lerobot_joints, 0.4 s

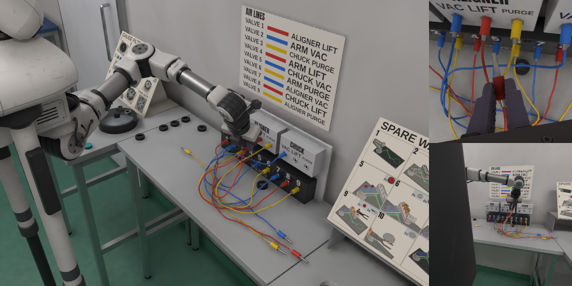R joints -18 108 93 109 103 90 -106, 723 -251 187, 48 14 -87, 26 -97 -1, 13. Torso joints 687. Camera -101 -963 917, 57 60 -55, 72 -69 -1
{"j1.pos": -18.3, "j2.pos": 107.9, "j3.pos": 93.4, "j4.pos": 109.3, "j5.pos": 102.9, "j6.pos": 89.7, "j7.pos": -106.4, "grip.pos": 11, "t1.pos": 687.5}

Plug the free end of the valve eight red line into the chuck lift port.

{"j1.pos": -7.1, "j2.pos": 104.8, "j3.pos": 95.1, "j4.pos": 97.3, "j5.pos": 105.7, "j6.pos": 82.9, "j7.pos": -91.0, "grip.pos": 0, "t1.pos": 687.4}
